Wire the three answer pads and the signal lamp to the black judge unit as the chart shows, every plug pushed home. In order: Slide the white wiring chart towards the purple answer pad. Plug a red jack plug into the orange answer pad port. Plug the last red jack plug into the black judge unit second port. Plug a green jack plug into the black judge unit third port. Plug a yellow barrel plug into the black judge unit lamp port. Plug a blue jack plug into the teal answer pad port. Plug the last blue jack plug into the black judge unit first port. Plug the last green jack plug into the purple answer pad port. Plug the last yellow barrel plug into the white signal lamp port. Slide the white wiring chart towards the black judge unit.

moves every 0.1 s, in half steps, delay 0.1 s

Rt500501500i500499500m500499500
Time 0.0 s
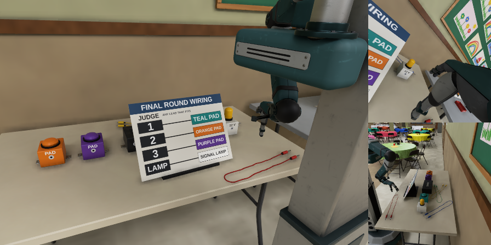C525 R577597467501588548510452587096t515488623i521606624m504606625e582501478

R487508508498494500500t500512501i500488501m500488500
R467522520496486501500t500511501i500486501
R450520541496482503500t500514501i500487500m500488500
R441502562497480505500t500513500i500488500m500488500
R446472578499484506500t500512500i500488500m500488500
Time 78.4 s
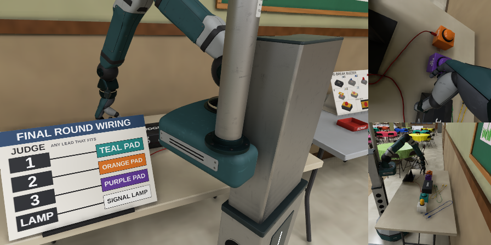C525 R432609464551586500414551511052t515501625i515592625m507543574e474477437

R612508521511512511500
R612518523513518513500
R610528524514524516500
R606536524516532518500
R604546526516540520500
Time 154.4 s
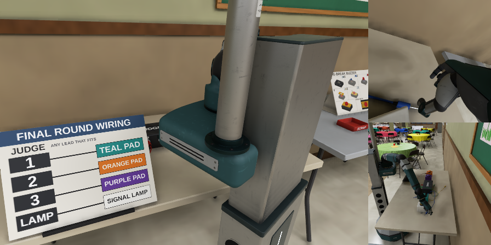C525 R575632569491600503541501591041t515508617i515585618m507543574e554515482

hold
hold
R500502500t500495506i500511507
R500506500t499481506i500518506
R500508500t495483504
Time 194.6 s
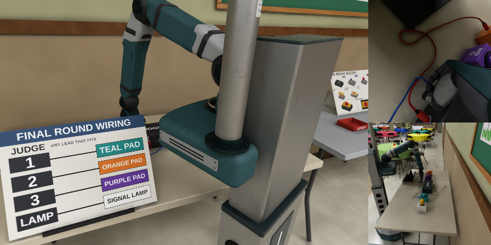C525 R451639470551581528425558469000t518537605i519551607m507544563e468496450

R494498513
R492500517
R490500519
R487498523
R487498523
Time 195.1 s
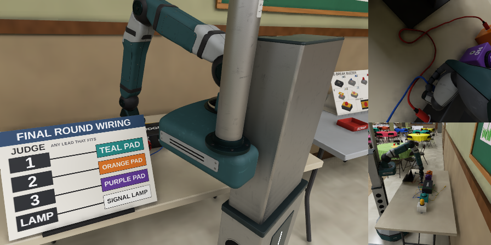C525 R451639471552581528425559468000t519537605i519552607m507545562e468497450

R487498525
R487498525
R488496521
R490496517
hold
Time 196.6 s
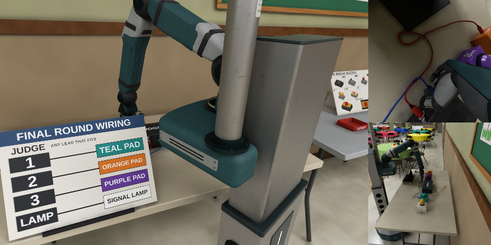C525 R449633471550581530426558466012t517527607i517566608m506543574e469493449

R506458483500498500500t500501500
R505474489
hold
R502500500498500498500
R500500500
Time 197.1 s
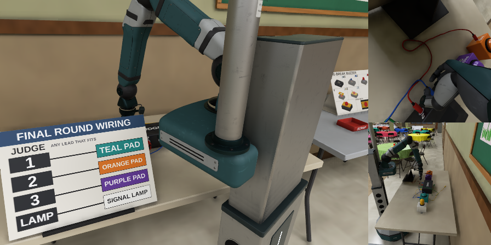C525 R450626468550581530426558465011t517528607i517566608m506543574e471486445

hold
hold
hold
R484484520502514504500t499489501i499512500
R467468541503530508500t497483509i497521513
R453458563505546513500t498477516i497531518
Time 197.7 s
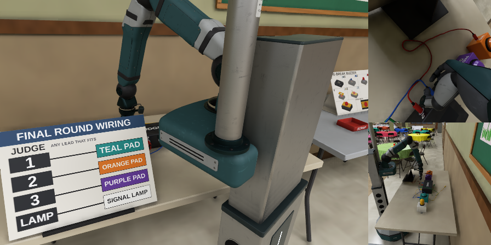C525 R449625469551581529425558468014t517526607i517568608m506543574e472485445

R445458574504554515500t500470514i500526512
R442464586504560517500
R441476592504560519500i501506498
R445490596506560521500t499495499
R447500599505560523500t499497499
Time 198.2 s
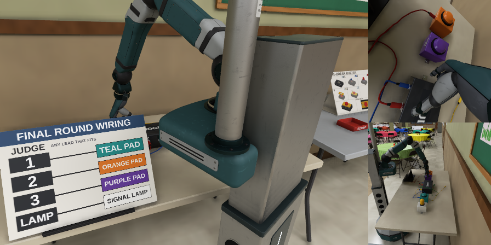C525 R435616488549587508413548509066t516491624i516600626m506543574e475486449

R451508599505560525500
R455516598507558529500
R459528594509556531500
R468538587508554533500
R477546576510548535500
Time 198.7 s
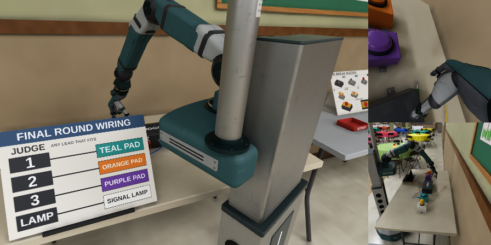C525 R422619512527596491422528556069t515488623i515601625m506543574e475498459

R487548561512540534500
R497550546513532532500
R502546532511524527500
R504530517508514517500
hold
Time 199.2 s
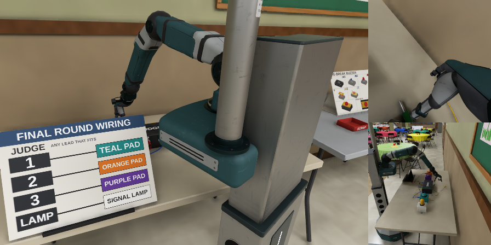C525 R417631527497600494442503581069t515488623i515601625m506543574e476511465

hold
hold
hold
hold
hold
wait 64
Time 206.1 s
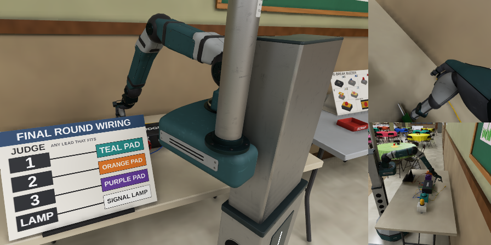C525 R417632528494600496443500582070t515488623i515603625m506543574e476512466

hold
R505516491
R508530481498500500500
R508542479
R506544483
R503538490
R500528496
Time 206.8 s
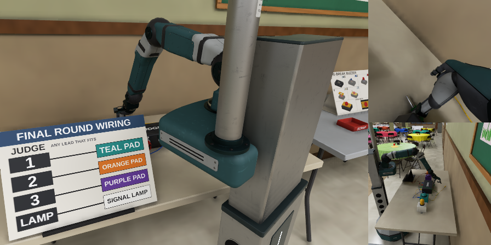C525 R419640524494600495443501582070t515488623i515603625m506543574e475516466

R500514500
hold
R500500500
hold
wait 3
R504500500t500511502i500493501
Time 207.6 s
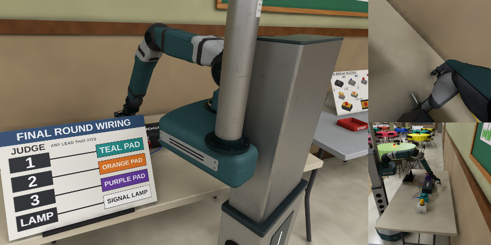C525 R419644524494600495443500582070t515488623i515603625m506543574e474519466

R506500501500502502500t500517500i500487501
R510500503500504502500t500517497
R512500503t500511493i500493498
R514502504500504500500i500493492
R513502506t500512499i500487500m500500499
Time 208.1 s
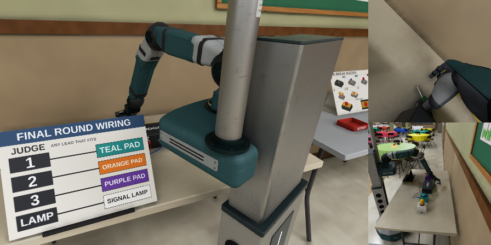C525 R421643524493600496445500583045t516507621i515591625m506543574e475518467

R511500509498506502500t501522496i502476499m500500497
R509498511498506502500t500498499i500502498m500501500
R509500509498508504500t497491499i499509494
R507500509498508504500t498487500i499513495m500500502
R507502509498506504500t500495500
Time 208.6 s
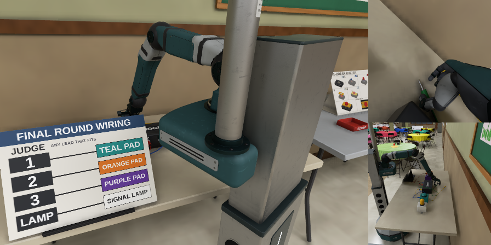C525 R423643526491599495449500586034t515513618i516581621m506544573e476518468

R507502511498506502500
R505506509498506504500t501499500
R503506508500506504500
R503506506500504502500
R503504506500504502500
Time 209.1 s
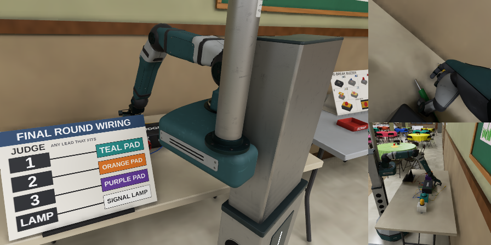C525 R424645528488599494454500589041t516508618i515585618m506543574e477520469

hold
hold
Rt498501499
hold
hold
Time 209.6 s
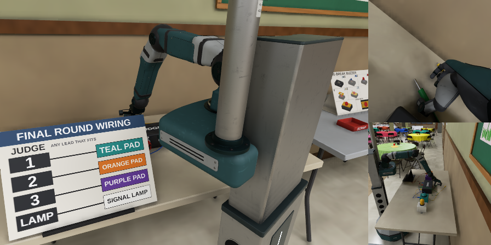C525 R425645529487599493456500590042t516508617i515585618m506543574e478520469

Rt498500500
hold
hold
Rt499500501
Rt500503497i500495493
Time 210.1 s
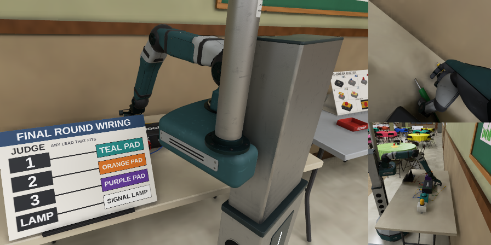C525 R425645529487599493456500590041t515508617i515585618m506543574e478520469

R502506496t501512490i501488490
R503508494500500500500i501489491
R505508494t502509493i502490496
R506508497t501506498i501494499
R508508499500502500500t502508499i501495500
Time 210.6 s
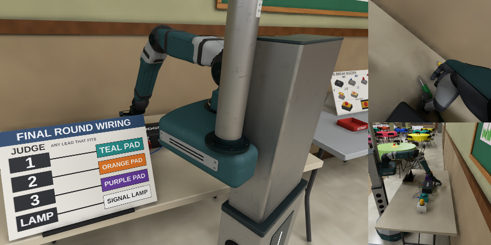C525 R425646528487599493456500590023t516520607i517572608m506543574e478521469

R508506499t501504500i500499500
R506504499500502502500t500500499i501495498m500500499
R504502500t500507497i502488495m500500497
R504500502500502500500t501515494i503482492
Rt500501501i499502502m500500501
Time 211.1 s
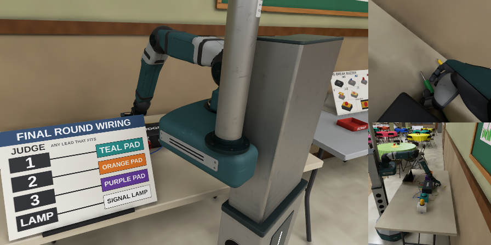C525 R427648528486599494457500590012t517526606i518564606m506543573e478521470

R502500502t500497501
R502502500500502500500t500496501i498510504
R504502500t500498501i499504501
R504500500i500501500
Ri500499500
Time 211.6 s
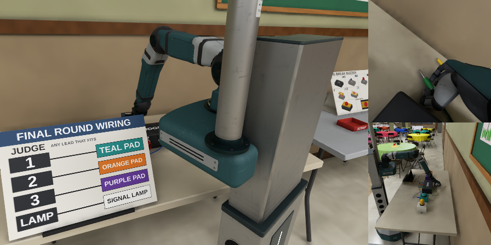C525 R428648528486599493458500591012t517528606i517567608m506543574e478522470

R502500502
hold
hold
hold
R498502498498504504500
R496504498497508506500
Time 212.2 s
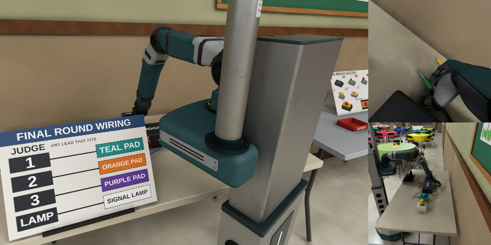C525 R428648529486599493458500591012t517528606i517566608m506543574e479522470

R496504498497508506500
R496506498497506506500
R498506498498504504500i500499500
hold
hold
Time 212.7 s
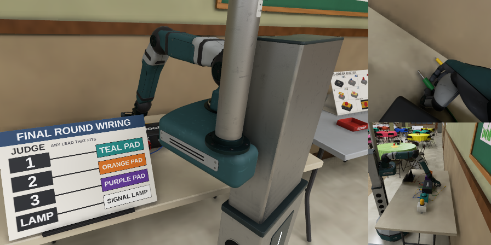C525 R427648528481598492463500593011t517528606i517566608m506543574e478522470

Rt501504500i501495500
hold
Ri500495500
Rt500503501i500495501
Rt500499501i500500501
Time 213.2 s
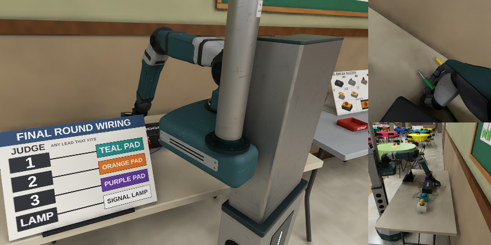C525 R427648528481598492464500593005t518532606i518561607m506543574e478522470

Rt500504498i501495497m500500499
R500506498t501511494i502489493m500500497
Rt501517491i503484490
Rm500500497
R500502500500500500500t502517492i503484491m500500497
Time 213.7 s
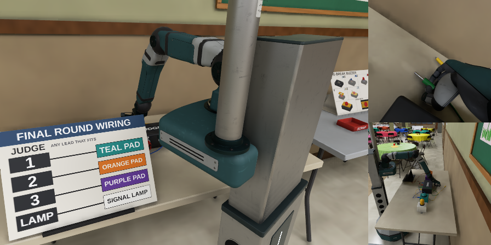C525 R427648528481598492464500593000t518535604i519557606m506543571e478522470

Rm500500497
Rm500500497
Rm500500497
R500492500
R500474500m500500497
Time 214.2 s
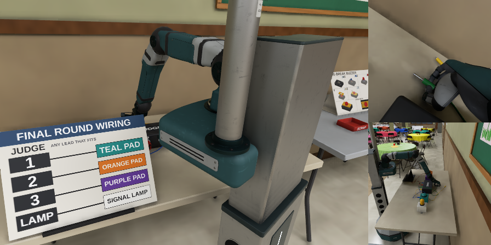C525 R427648528481598492464500593000t517536605i519558607m506543567e478522470

R498448496495508506500t503514492i502484491m500500497
R501426490490520513500t503510495i502488494
R504416486484532520500t502506497i500491496m500501498
R504416482479542528500t503509496i499490494
R503418476474550531500t503511494i497488492m500502499
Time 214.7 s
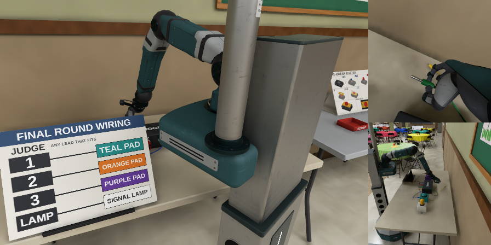C525 R427632526469594489479505598001t517535605i521558608m506544563e480509468

R503420472472552531500t503513493i502486491m500501500
R502424462470550531500t503515492i502485490
R502434448467550528500t503516491i503483489
R500448428463546522500
R498464407460542516500t503518491i504482489
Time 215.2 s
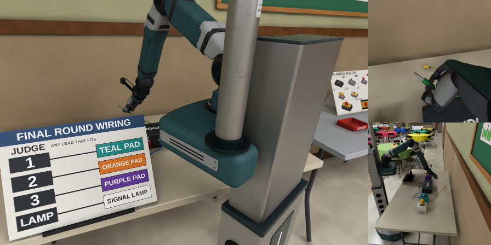C525 R427612516439578488520530593001t518535605i518557607m506545563e483490461

R496480391461536510500
R495498385464528502500
R495508385466522496500
R495512385467518492500
R493514382469516488500
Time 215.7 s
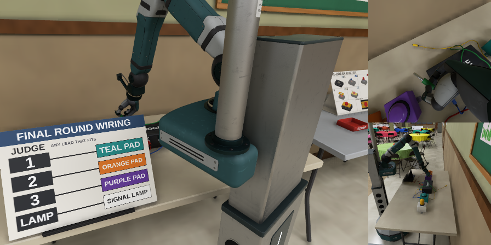C525 R426609488431570483541558570001t518536605i518557608m506545563e481479449

R491516382471516489500
R487522384475516489500
R481530387479516490500
R467542398485516494500
R454558412490518503500
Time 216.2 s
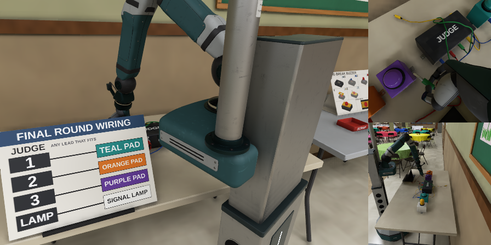C525 R423615460434572478556567549001t518536605i518557608m506545563e474477437

R445568435495518511500t503516492i504483489
R443572455498518518500i504482488
R449570474500514518500t503517491
R459562487500512516500
R472552499501508510500
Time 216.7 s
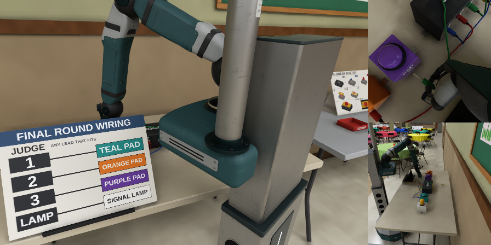C525 R410632448424563486555575538001t518535605i518557608m506545563e459492431

R483538510499506506500t502518490i504481488
R492522513t502517491i504483489
Rt501515492i503484490
R500502504500500500500t502511495i503488493m500500499
R500500502t502508497i502490495
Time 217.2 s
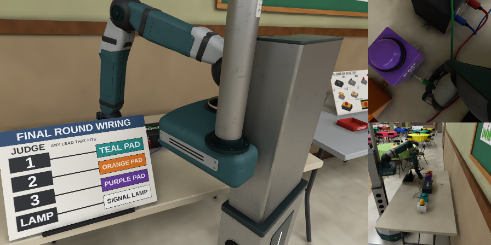C525 R406639449421560489553577536001t517536605i519557608m506545563e455501432

Rt502508497
hold
hold
hold
hold
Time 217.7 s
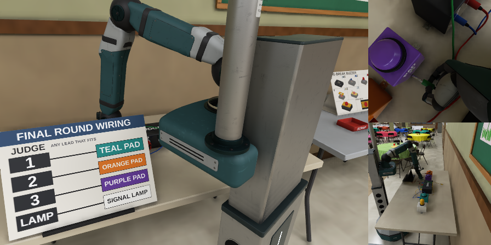C525 R406639449421560489553576536001t517535606i519558609m506545562e455501432

hold
hold
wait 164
R500498500496504496500
R502498502493510489500
R500496502490514485500
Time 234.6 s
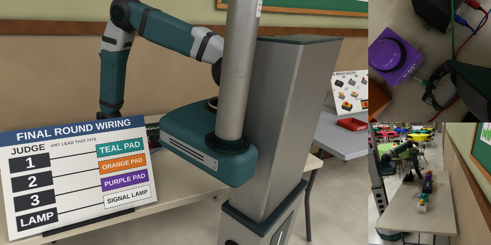C525 R406639449422561489554576535002t516535606i519558608m506545562e456501432

R502496502488516483500
R500496502490514483500
R500498502492512485500
R500498502493510487500
R500498502495508491500
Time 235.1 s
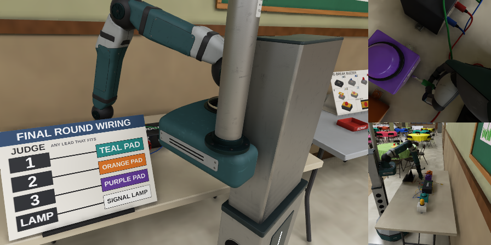C525 R407638450430571492568570521002t516535606i519557608m506545562e456500432

hold
hold
hold
hold
hold
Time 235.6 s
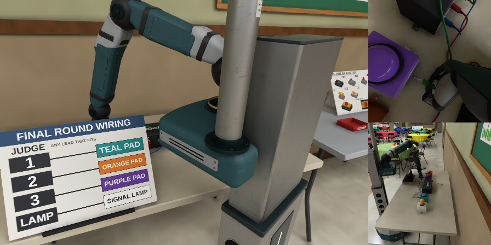C525 R407638450432573493571568517002t516535606i519557608m506545562e456500432

hold
hold
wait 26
R500500502500500498500
R501500506498502498500
R499500508
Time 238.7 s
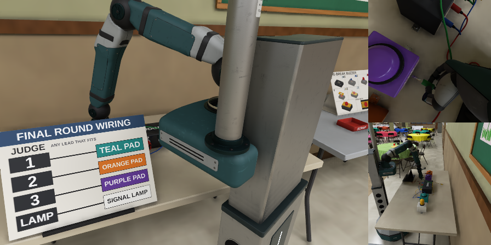C525 R407638451433573493572568517002t516535606i519558608m506545562e456500432

R497500510
R497500512
R497500512500500500500
R497500512t503510496i502489494m500500501
R495500509
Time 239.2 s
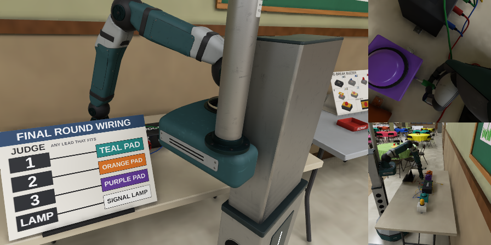C525 R406638453433574493572567516001t516535606i519557608m506545562e456501433

R497500506t503510495
Rt502510496
Rt502512494i499487492
Rt503514493i500486491
Rt504516491i500483489
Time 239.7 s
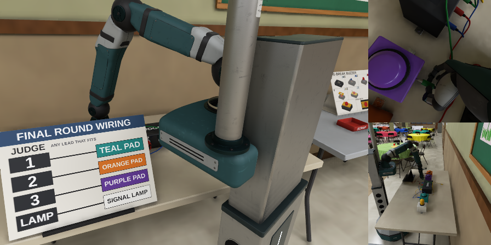C525 R406638454433574493572567516001t516535606i522557609m506545563e456501434

R498498504
R497500506t504513494i503487492
R495500509t503510495i502489493
R495500511t504512494i503487492
R492500513500500500500t504515493i503485491
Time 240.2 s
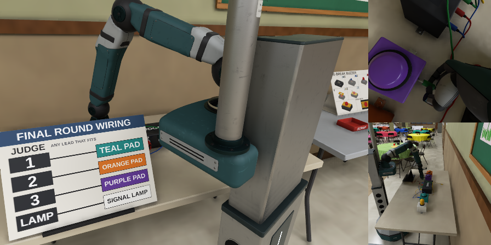C525 R405638455433574493572567516001t515535605i518557608m506545563e456501434

R494500513t505517491i504484489
R495500509t505518490i504482488
R495498508t506519489i504481487
hold
hold
